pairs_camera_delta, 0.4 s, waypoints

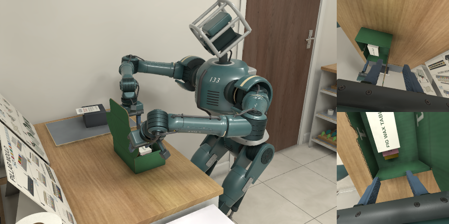R -166 78 1422, 1 92 39, -86 21 -46, 61. L -101 120 1103, -34 43 84, -86 22 -46, 48. Base. Camera 709, -1 -92 -39

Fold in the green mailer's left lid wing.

R: position x=-1 y=+8 z=+3 rotation rx=-0.1 ry=+0.0 rz=+0.0 | L: position x=-43 y=-1 z=+23 rotation rx=-0.4 ry=-0.6 rz=-0.1 | base forward=+0 left=+0 turn_left=+0.0
